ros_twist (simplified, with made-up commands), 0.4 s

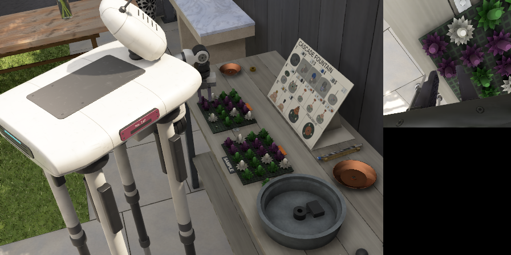R 617 188 884, 0 0 -100, 69 -72 0, 30. Base. Camera -524 -981 1959, 53 60 -60, 69 -72 -10

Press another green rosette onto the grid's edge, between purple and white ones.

twist: {linear: {x: 0.088, y: 0.165, z: 0.029}, angular: {x: 0.00, y: 0.00, z: 0.13}}
gripper: {position: 0.030}
cmd_vel: {linear: {x: 0.000, y: 0.000}, angular: {z: 0.000}}
